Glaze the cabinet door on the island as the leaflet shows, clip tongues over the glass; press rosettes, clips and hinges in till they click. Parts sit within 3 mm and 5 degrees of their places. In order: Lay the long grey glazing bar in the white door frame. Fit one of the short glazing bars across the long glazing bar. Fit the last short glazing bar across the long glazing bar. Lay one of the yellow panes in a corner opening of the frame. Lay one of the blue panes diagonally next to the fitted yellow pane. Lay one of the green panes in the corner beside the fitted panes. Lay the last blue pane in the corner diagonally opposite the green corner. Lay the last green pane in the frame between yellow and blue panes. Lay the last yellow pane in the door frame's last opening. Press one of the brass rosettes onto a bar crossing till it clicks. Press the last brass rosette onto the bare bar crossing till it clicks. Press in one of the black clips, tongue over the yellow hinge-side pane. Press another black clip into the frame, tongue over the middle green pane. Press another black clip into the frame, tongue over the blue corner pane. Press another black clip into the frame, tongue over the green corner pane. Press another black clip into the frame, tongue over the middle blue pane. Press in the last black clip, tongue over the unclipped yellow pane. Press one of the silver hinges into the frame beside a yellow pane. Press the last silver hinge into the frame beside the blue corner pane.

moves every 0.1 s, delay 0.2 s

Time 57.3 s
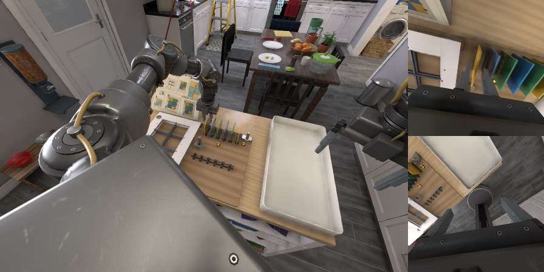C550 R578580293500600500567500426110e580478233 L503659409500600499594500466026e462557377 E548550

hold
hold
L500500500501500500474
hold
L500500500500500500500
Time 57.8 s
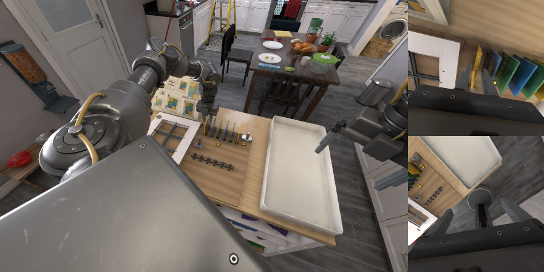C550 R578580293500600500567500426110e580478234 L503660409500600500594500466026e462557377 E548550

hold
hold
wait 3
L500490500
L500480500
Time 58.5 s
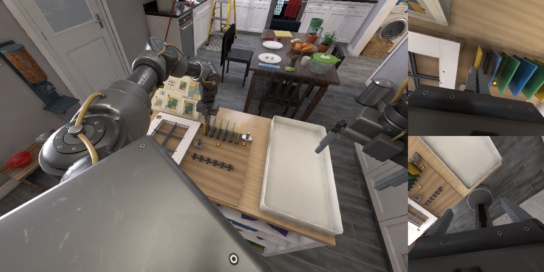C550 R578580293500600500567500426110e580478234 L503660410500600500594500466004e462557377 E548550

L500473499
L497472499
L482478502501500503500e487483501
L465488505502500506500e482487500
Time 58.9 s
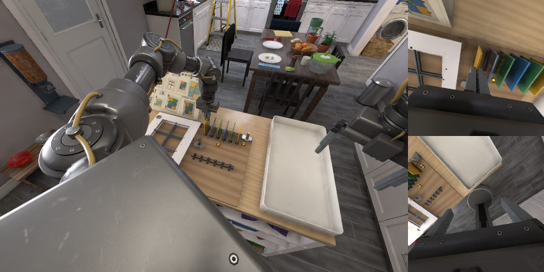C550 R578580293500600500567500426110e580478233 L503652409500600500594500466004e459552377 E548550

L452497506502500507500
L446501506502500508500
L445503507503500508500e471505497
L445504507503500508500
